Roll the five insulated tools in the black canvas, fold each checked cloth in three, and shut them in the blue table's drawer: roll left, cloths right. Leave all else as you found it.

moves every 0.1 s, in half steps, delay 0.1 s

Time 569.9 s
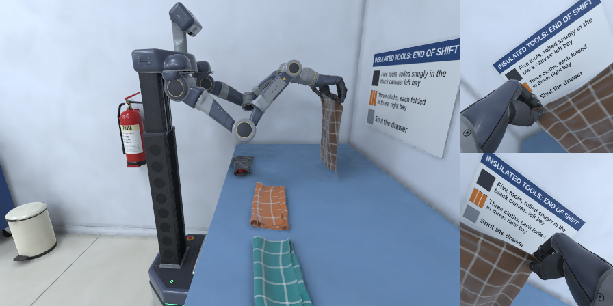C518 R610528505551586505586450491000t516540624i522552626m504548626r487547622l473549609e510553483 L617528567548586484414550509000t514462625i521450626m504452626r488453622l472451610e525539628

R496508498 L494508503
R494512499500502502500 L492512503
R488518499 L490518503
R484522502500500502500 L486522503502500502500
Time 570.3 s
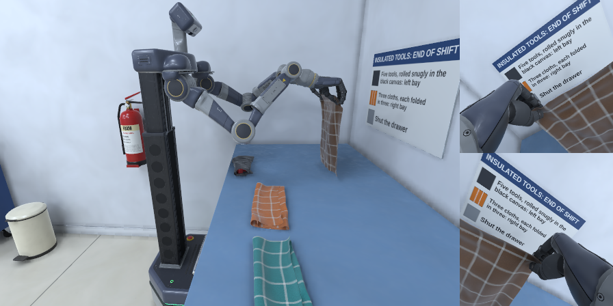C518 R610530505550586505586450490000t516540624i522552626m504548626r487547622l473549609e509554483 L616530567548586484414550509000t514462625i521450626m504452626r488453622l472451610e524540629

R482524500 L482524504
R480524500500500502500 L478524504500498502500
R476526501500500504500 L474526503500498502500
R470526501500500504500 L470528503500500504500
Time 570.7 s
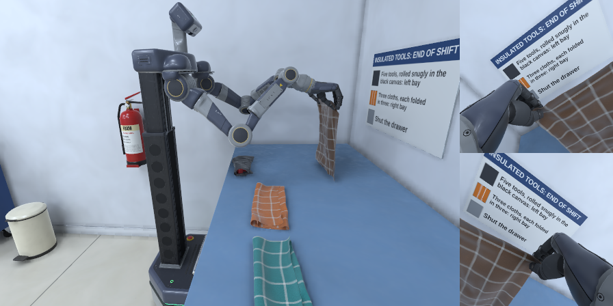C518 R606536505549587505587452490000t516540624i522552626m504548626r487547622l473549609e506558484 L613535568547587485413549509000t514462625i521450626m504452626r488453622l472451610e521545630

R464526502 L466526504
R462528504500500504500 L462528504500500504500
R462530504 L460530504500500504500e479520512
R462530502500500504500 L462528502500500504500
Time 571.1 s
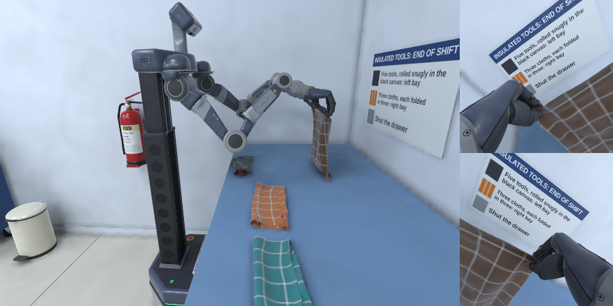C518 R599542506547588505588454490000t516540624i522552626m504548626r487547622l473549609e500564484 L606542569545588485412547509000t514462625i521450626m504452626r488453622l472451610e517550631

R462530502501500506500 L462528504500500504500
R460530502501500506500 L460530502501502506500
R458530504501500506500 L460532504503500506500
R458530504 L458532504503500506500
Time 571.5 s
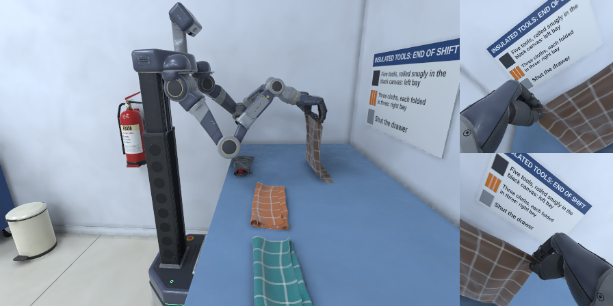C518 R591549507544590505590457490000t516540624i522552626m504548626r487547622l473549609e494570484 L598549570542589485411544509000t514462625i521450626m504452626r488453622l472451610e511556634

R458532504500500504500 L458532504501500506500
R458532504501500506500 L458532502
R458532504501500506500 L458532504500500504500
R456532503501500506500 L456532505501500506500e468520505
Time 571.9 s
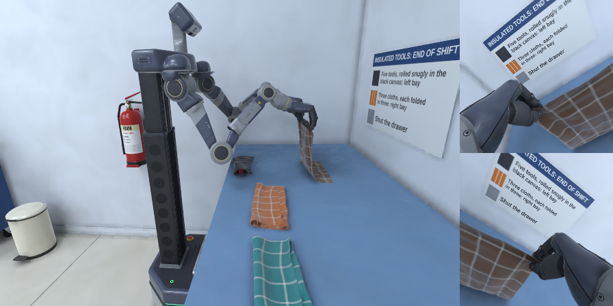C518 R582556508541591506591460490000t516540624i522552626m504548626r487547622l473549609e486575486 L589556571539591486409541509000t514462625i521450626m504452626r488453622l472451610e504562634

R456532503501500506500 L456532505501500506500
R456532503501500506500 L456532505501500506500
R456530505501500506500 L458532502501500506500
R458530504 L458530502503500506500
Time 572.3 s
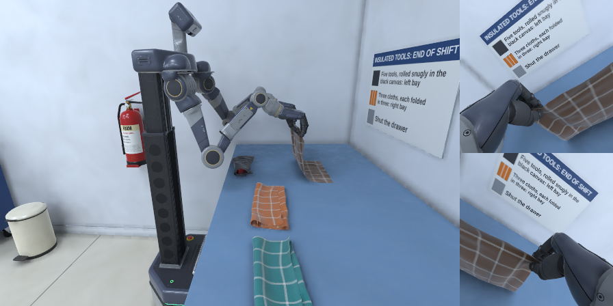C518 R573564509537593506593464489000t516540624i522552626m504548626r487547622l473549609e476580488 L579564572535592486407537509000t514462625i521450626m504452626r488453622l472451610e495568634

R458530504500500504500 L456532505503500506500
R456532505501498506500 L454532505500500504500
R454532503501498506500 L454532505500500504500e447524490
R454530503500500504500 L454532505501502506500
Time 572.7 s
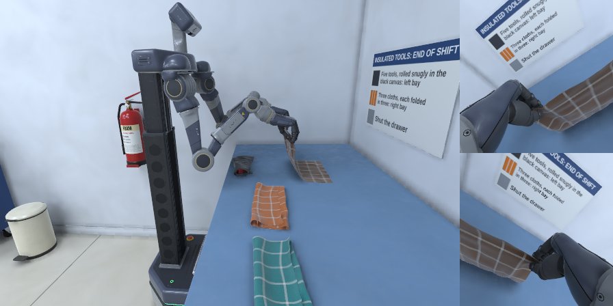C518 R563571510533594507594467490000t516540624i522552626m504548626r487547622l473549609e466583490 L570571573532594487406533509000t514462625i521450626m504452626r488453622l472451610e485574632

R454530505500502504500 L454532505501500506500
R454532505501500506500 L454532505501500506500
R454532505501500506500 L454530505e433518471
R454530503500500504500 L454530505500500504500
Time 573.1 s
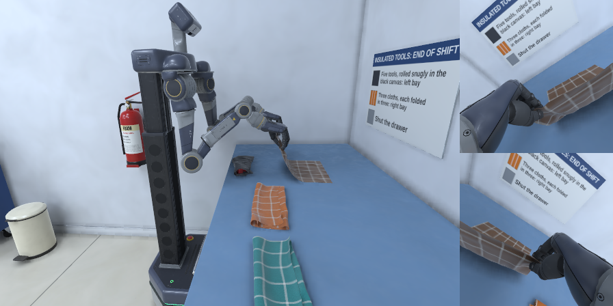C518 R553578511530595507595471489000t516540624i522552626m504548626r487547622l473549609e453585493 L560578574528595487405530510000t514462625i521450626m504452626r488453622l472451610e471580627

R454530505500500504500 L456528503501500506500
R456530505501500506500 L458528504
R460530504 L458530504503500506500e481474562
R462528504500500504500 L458530504501500506500e493466567
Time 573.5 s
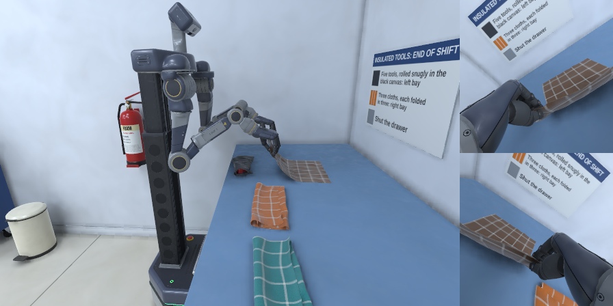C518 R543585512526596508596474489000t516540624i522552626m504548626r487547622l473549609e440584497 L551585575526596487404527510000t514462625i521450626m504452626r488453622l472451610e459580629

R462526504501500506500 L460528502501500506500e499464566
R464524504 L464528504501500506500e502466558
R468524501500500504500 L468524501501500506500e505468550
R470524501500500504500 L470522503501500506500e509468543
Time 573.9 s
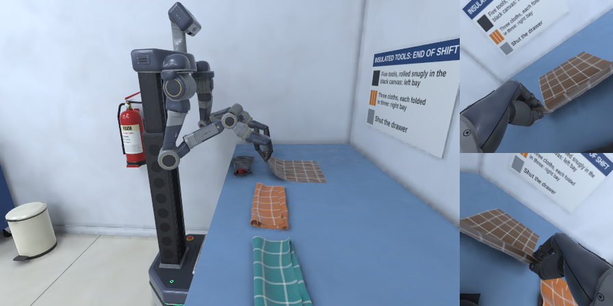C518 R536591513523597508597477489000t516540624i522552626m504548626r487547622l473549609e429582501 L542591576522597487403523510000t514462625i521450626m504452626r488453622l472451610e458572643

R472522503500500504500 L470522503e510468541
R472522503500500504500e467488516 L472522503500500504500e512470537
R476518501500500504500 L476518501500500504500e513476527
R480514500500500504500 L480514500500500504500e510482519
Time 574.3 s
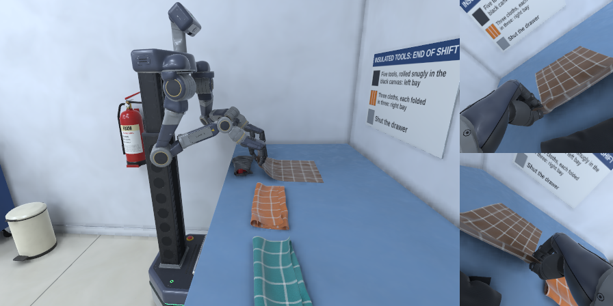C518 R529596514520598508598481489000t516540624i522552626m504548626r487547622l473549609e421579503 L536596576519597488402520510000t514462625i521450626m504452626r488453622l472451610e460565652

R486510499 L486510501e510486515
R492506499 L492506499e511488511
R496502500 L496502498
hold
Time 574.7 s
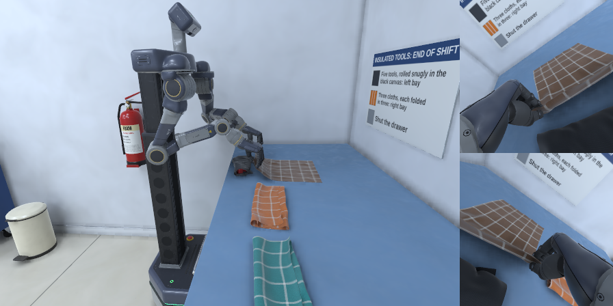C518 R527599514518598508598482489000t516540624i522552626m504548626r487547622l473549609e417577505 L533599577517598488402518510000t514462625i521450626m504452626r488453622l472451610e463562656

hold
hold
Le491506495
R498500498 Le472518483
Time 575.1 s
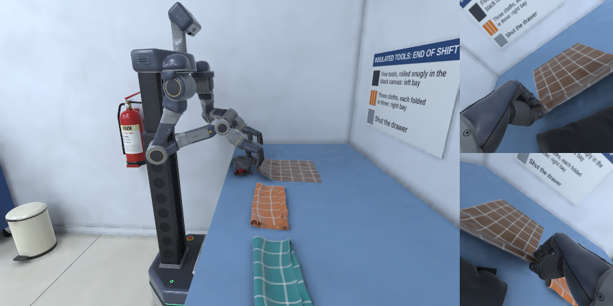C518 R526599514518598508598483489000t516540624i522552626m504548626r487547622l473549609e417577505 L533599577517598488402518510000t514462625i521450626m504452626r488453622l472451610e463561656

Le459526472
Le456526468
Le458524468
Le473516477
